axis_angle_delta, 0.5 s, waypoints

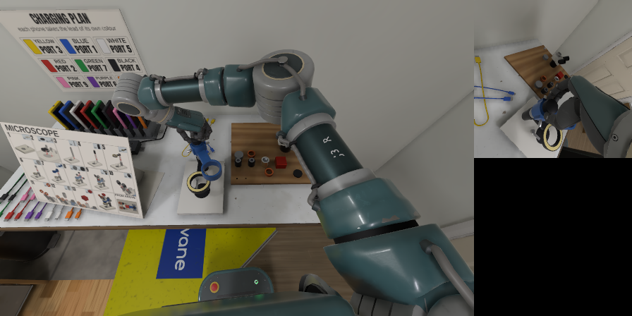R 523 79 206, 0 -1 -100, 21 -98 1, 25, tips 15 24 124, 25 63 125, 6 65 125, -10 43 56, -22 42 51. Base. Head -6 55. Camera 121 -14 641, 58 -6 -81, -10 -99 0

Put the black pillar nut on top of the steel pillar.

position: -0.1 -0.1 0.1; rotation: -0.02 -0.02 -1.00 17.3; gripper: 1.0; thumb: 0.0 0.9 -0.2; index: -0.2 -0.6 -0.2; middle: 0.0 -0.6 -0.2; ring: 0.0 0.0 0.0; little: 0.1 -0.1 0.0
base: 0.0 0.0 0.0
